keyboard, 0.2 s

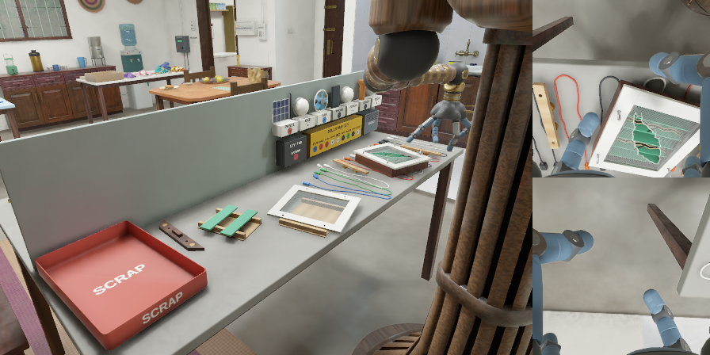R 977 476 1493, 2 100 0, -5 0 100, 89, tips 0 -54 179, 146 0 158, 0 55 179, -146 0 158. L 724 475 1424, -2 100 0, 5 0 -100, 90, tips 0 55 179, 146 0 157, 0 -55 178, -146 0 157. Base. Camera 1397, -1 39 92, 100 3 0

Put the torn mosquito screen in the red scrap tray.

B -3 8 6.7
